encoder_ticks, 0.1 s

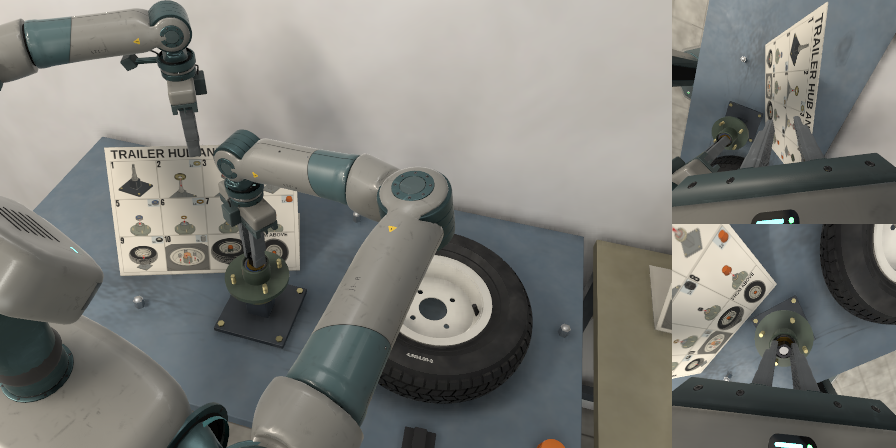R joints 97 2 -100 93 -84 79 -67, 536 111 188, 0 0 -100, -39 -92 0, 23. L joints 112 46 -106 92 -75 90 -3, 637 318 322, -1 0 -100, 73 68 0, 37. Torso joints 747. Base. Camera -66 -404 1086, 61 33 -72, 49 -87 1
3149,2073,907,3111,1089,2952,1290,23,3326,2573,845,3098,1198,3074,2011,37,747,0,0,2048

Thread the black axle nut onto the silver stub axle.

3158,2071,892,3107,1105,2937,1705,0,3325,2573,845,3098,1197,3074,2011,37,747,0,0,2048
